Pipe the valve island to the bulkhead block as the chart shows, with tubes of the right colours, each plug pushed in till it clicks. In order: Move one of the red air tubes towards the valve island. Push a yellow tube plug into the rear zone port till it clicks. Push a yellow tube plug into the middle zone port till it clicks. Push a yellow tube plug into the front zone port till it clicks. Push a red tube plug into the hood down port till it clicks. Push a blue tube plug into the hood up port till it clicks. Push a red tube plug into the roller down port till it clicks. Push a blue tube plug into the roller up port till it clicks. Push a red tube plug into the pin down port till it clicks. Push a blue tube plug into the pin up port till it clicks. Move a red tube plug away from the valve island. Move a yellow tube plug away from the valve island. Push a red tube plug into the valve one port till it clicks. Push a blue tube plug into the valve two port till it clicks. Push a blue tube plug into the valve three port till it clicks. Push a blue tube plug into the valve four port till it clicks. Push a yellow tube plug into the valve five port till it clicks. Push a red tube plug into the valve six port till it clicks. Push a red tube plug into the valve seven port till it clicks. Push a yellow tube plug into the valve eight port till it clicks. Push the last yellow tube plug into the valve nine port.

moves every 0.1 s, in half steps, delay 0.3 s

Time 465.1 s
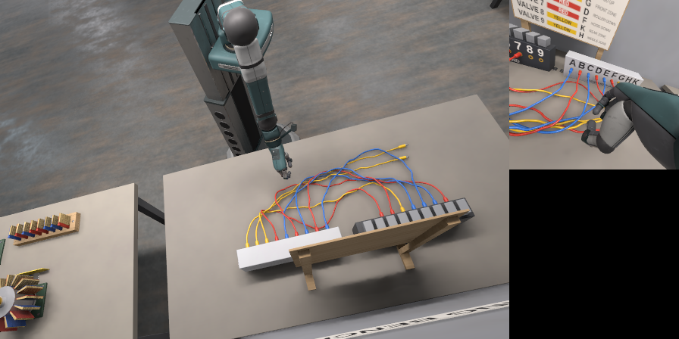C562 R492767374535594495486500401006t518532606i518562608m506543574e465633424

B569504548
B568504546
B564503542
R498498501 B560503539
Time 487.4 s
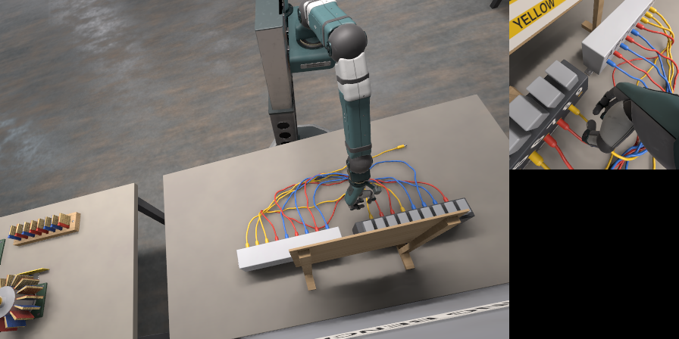C562 R556769336564576487424558471006t518532607i518562608m507543574e535645406

R547490552488464507500
R548496554488466507500
R548500554488466507500
R545502553488466507500
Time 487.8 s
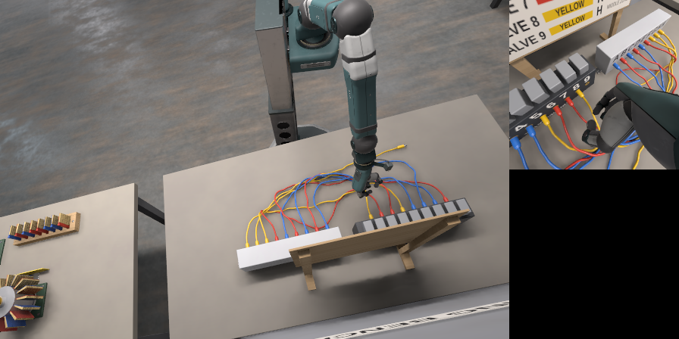C562 R564761348562578496432551448006t518532607i518562608m507543574e537632413

R545504553488466507500
R544504551486466508500
R544506551485466506500
R545506553485466506500
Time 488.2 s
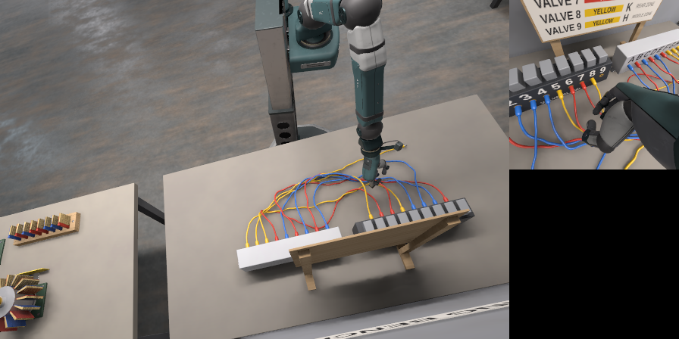C562 R572761359558581504446542428006t518532607i518562608m507543574e542629417

R542506552486466508500
R542508552486466508500
R542508552485466506500
R542508552485468506500
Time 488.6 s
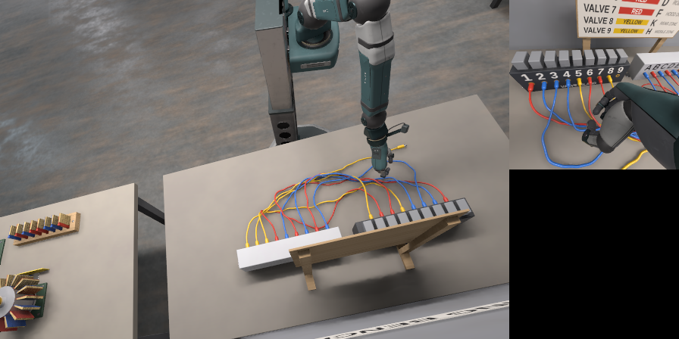C562 R581762370552585509465531412006t518532607i518562608m507543574e548628420

R541508550485468506500
R541508550485466506500
R541508550485466506500
R540510551485468506500
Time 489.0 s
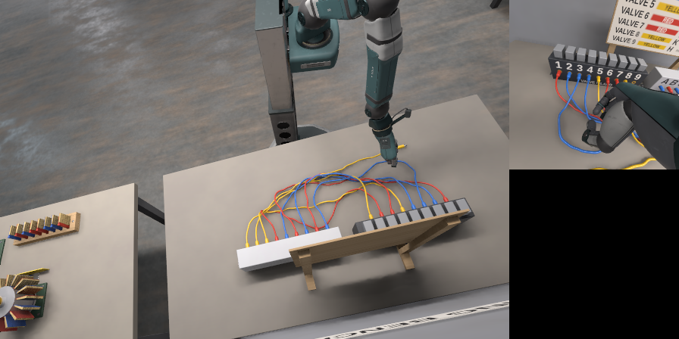C562 R589764381545589511487519403006t518532607i518562608m507543574e554628423

R538508548485468506500
R534508541487474505500
R526506531490480503500
R519504522492486502500
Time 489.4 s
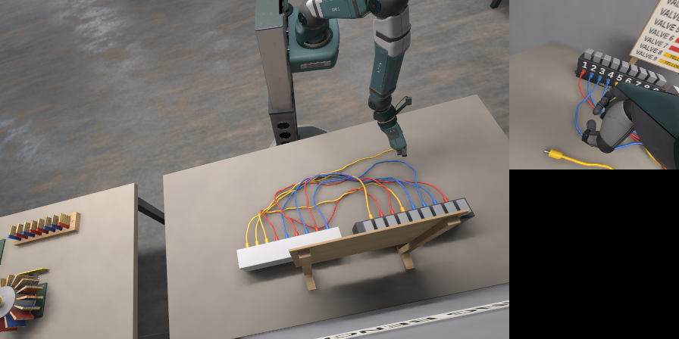C562 R597766391537592511510507401006t518532607i518562608m507543574e561630426

R513502516496490500500
hold
R502500504
hold
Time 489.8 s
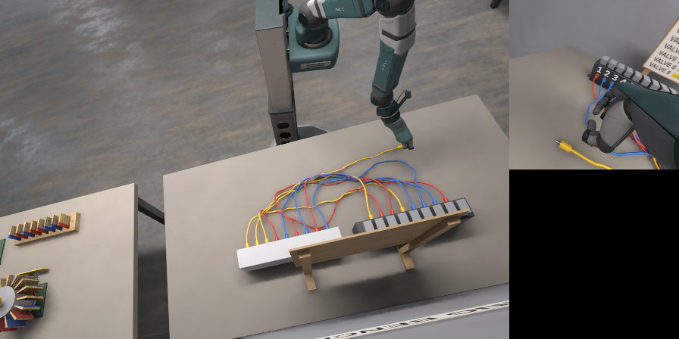C562 R601767397534594509524500403006t518532607i518562608m507543574e566632428

R500500500500500500500
R499504503
R498520508
R497538515501500497500
R495554521501502497500
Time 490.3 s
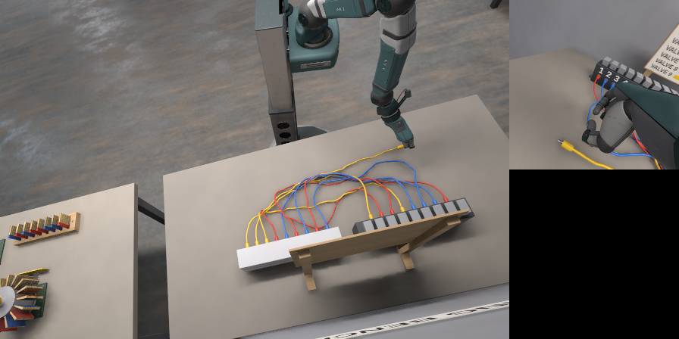C562 R602768398534594509525500403006t518532607i518562608m507543574e567632428

R494564522501502497500
R493570520
R494568515499500498500
R497558506
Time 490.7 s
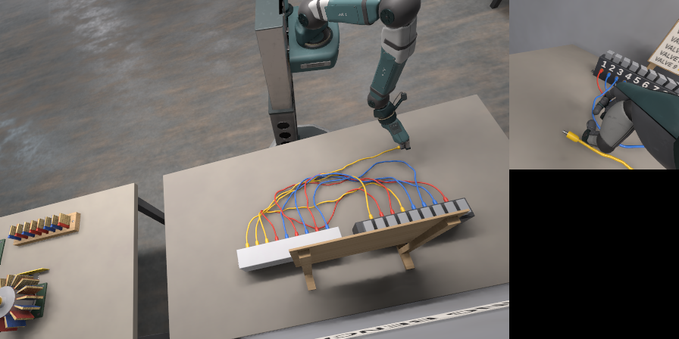C562 R601777401535593509525501403006t518532607i518562608m507543574e570639426

R499546503
R498538501
R500528500
R499522498
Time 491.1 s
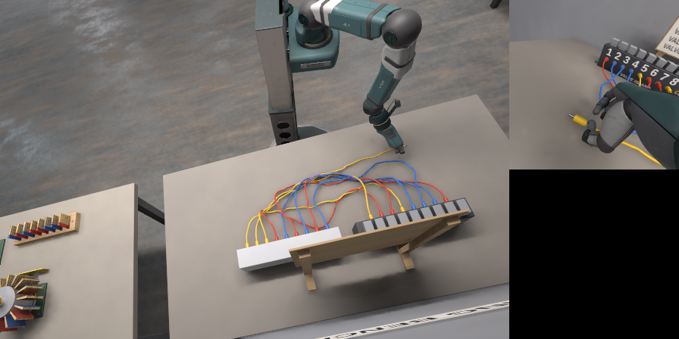C562 R600790404536593509525500403006t518532607i518562608m507543574e574653422

R500516500
R498512501
R500506500
hold
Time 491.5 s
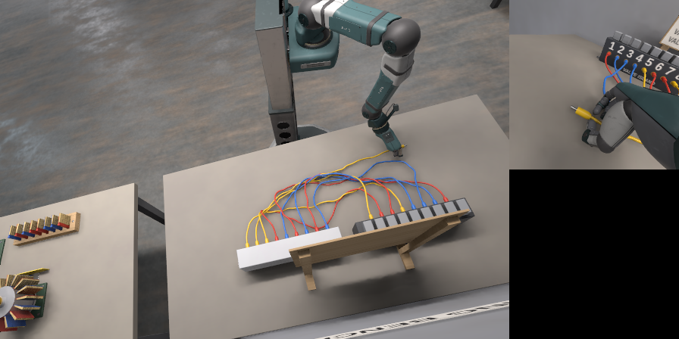C562 R600796404536593509525500403006t518532607i518562608m507543574e575660421

Rt500504500i501495500
hold
hold
Ri500496501
Rt499502501i500496501
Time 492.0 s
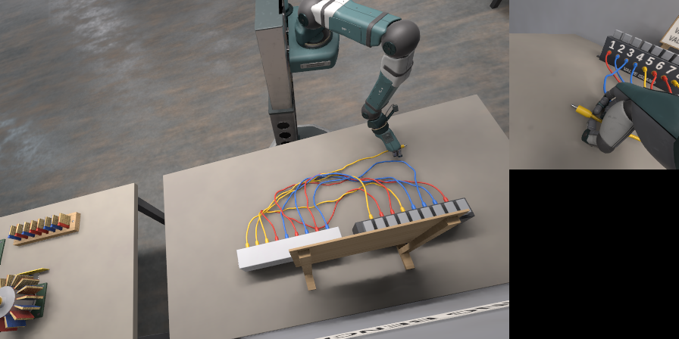C562 R600797404536593509525500403005t518532606i518561607m507543574e575661421

Ri500496501
Rt499497500i500495500
hold
Ri501495499
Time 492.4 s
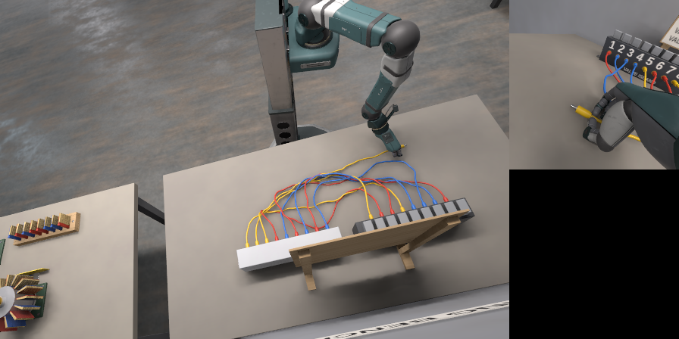C562 R600797403536593509525500403000t518536606i519556608m507543574e575661421

R499506503i501495499
hold
Ri500499500
Rt500504499i501497498m500500499
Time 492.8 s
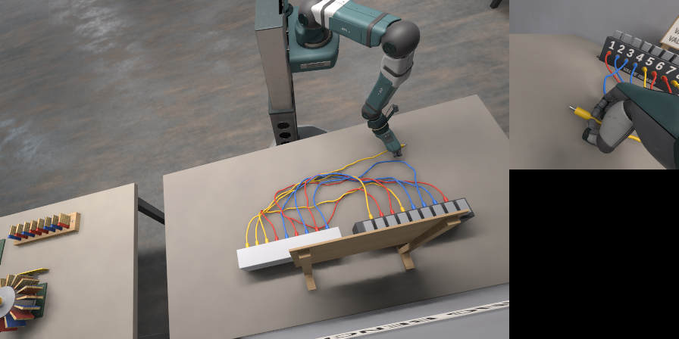C562 R600797403536593509525500403000t518533606i519552608m507543574e575661421

Rt500507497i501494496m500500497
Rt500509496i501492495
Rm500500497
Rm500500497
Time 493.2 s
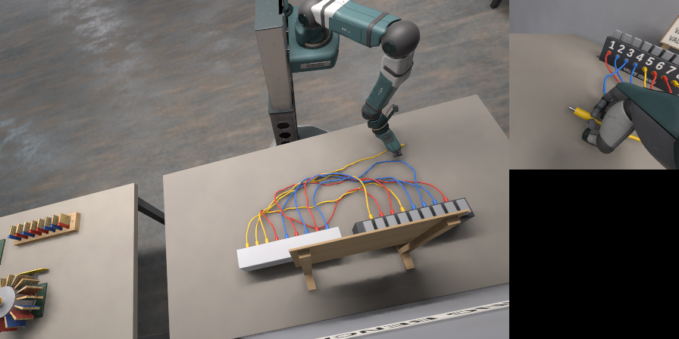C562 R600797403536593509525500403000t518533606i520551608m507543574e575661421

Rt500508497m500500497
Rm500500497
Rt500510495i500489493m500500497
Rt500513493i500487491m500500497
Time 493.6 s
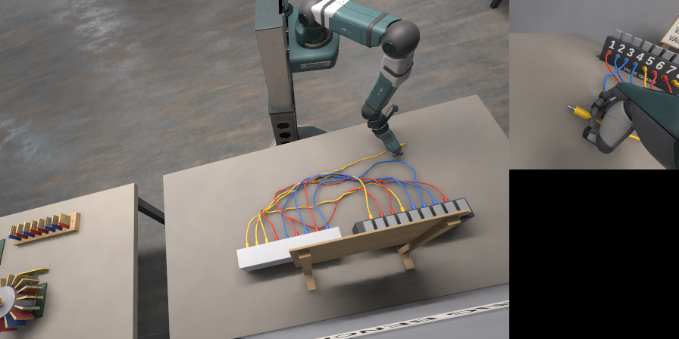C562 R600797404536593509525500403000t519535605i522551607m507543570e575661421

R500502500m500500497
R500496500502502499500
R497486499t501514493m500501498
R498474496502502499500t500511495i502489493
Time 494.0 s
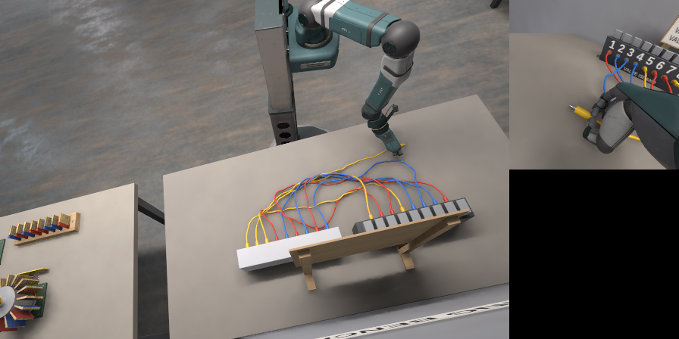C562 R600797404536593509525500403000t519535605i520551607m507543566e575661421

R493462492504506498500t500507497i501492496m500501498
R488448486508512498500t500506497i501493496m500501499
R484434479511518496500
R477428471513524495500
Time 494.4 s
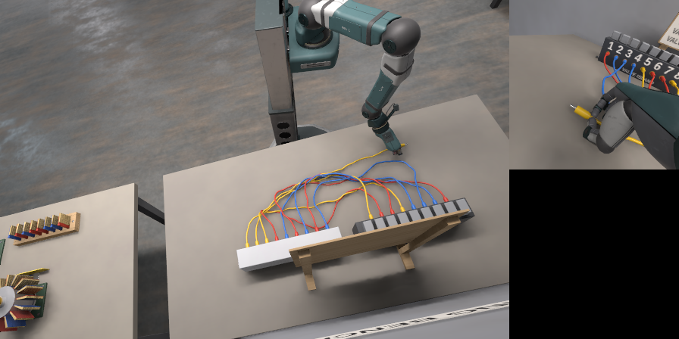C562 R600794403537593509523501403000t519536606i520551607m507544564e574658421

R472430465517530493500t500507497
R467442465517532493500
R463454466517532493500
R460466465517532493500
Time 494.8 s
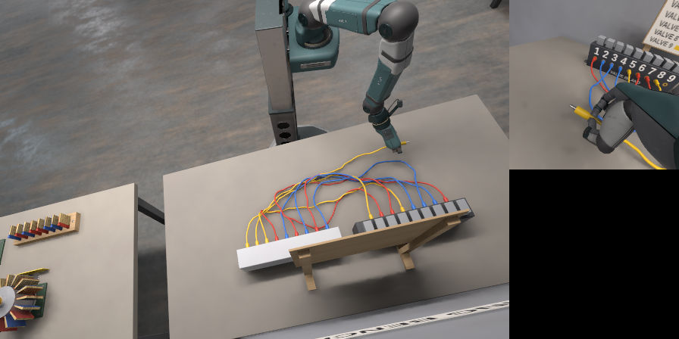C562 R597781399541591511511507401000t519535606i520551608m507545563e569644422

R456474465515532494500
R453482464515532494500
R451488465515534494500
R451490465514534492500
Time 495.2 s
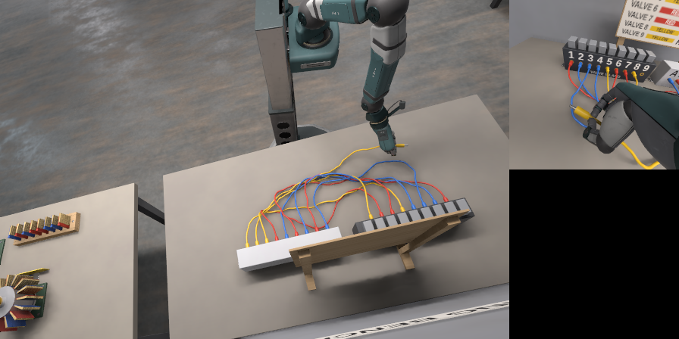C562 R590770392548587511487520403000t518535606i520551608m507545563e560633422

R451494465512534493500
R449496464512532493500
R449498464512532493500
R449500464512534493500
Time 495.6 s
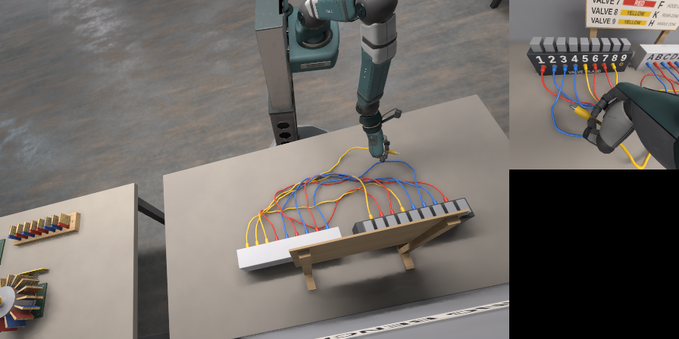C562 R580767385555583508465531412000t518535606i520551608m507545563e552629421

R447504465512534493500
R447506465512534493500
R449506464512534493500t500508496i501492495
R449508462512534493500t500507497
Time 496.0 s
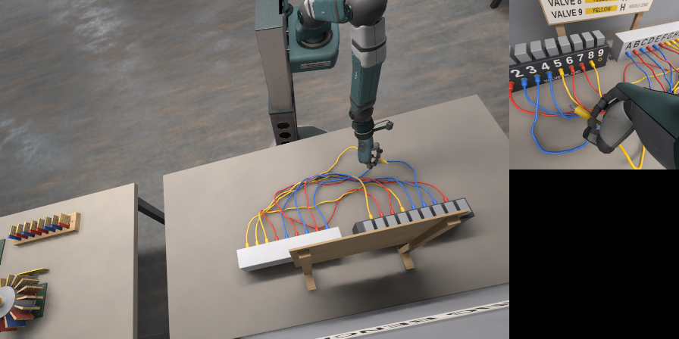C562 R570766377561579501447541426000t518535606i520551608m507545563e545628418

R449512462511534494500t500509496i501491494
R451516461511534494500t500510495i501490493
R454522457512534493500t500512494i501489492
R460532451512534493500t501513493i502487491
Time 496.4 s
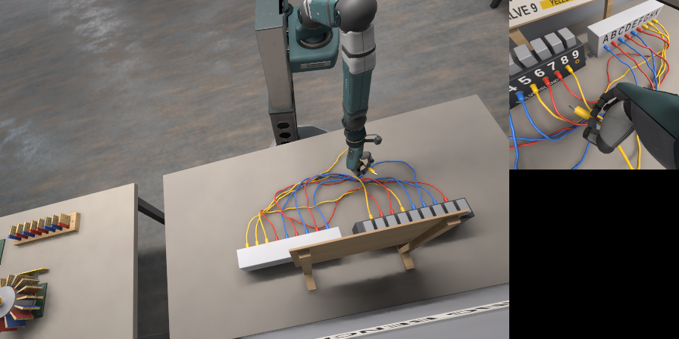C562 R560768369564577492432550446000t519535606i521551608m507545563e539630415

R464544447511532494500t501514492i503486490
R473556437511530494500t501515492
R481560433509528495500
R493544433505516497500
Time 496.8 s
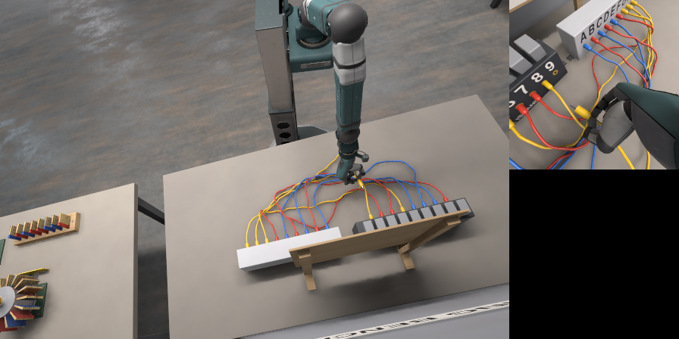C562 R551773359564574482424558470000t518535606i519551608m507545563e533635411

R501524440502506499500
R506512449
R506506460
R504502470
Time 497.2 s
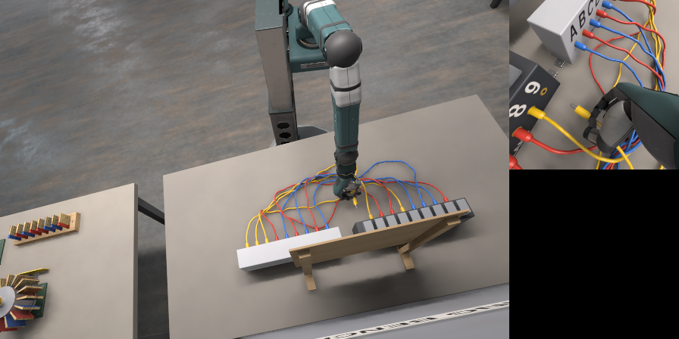C562 R548784345563573475423562488000t518536606i519551608m507545563e532649404

R501502481t501513493i503487491
R500500491t500511494i502489493
Rt500507497i501493496
hold
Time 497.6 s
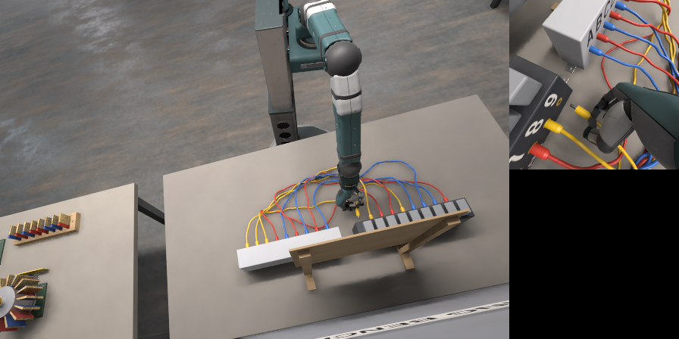C562 R549786336563573475423562488000t518536606i519551608m507545563e532655403

hold
hold
hold
R502500499503498501500
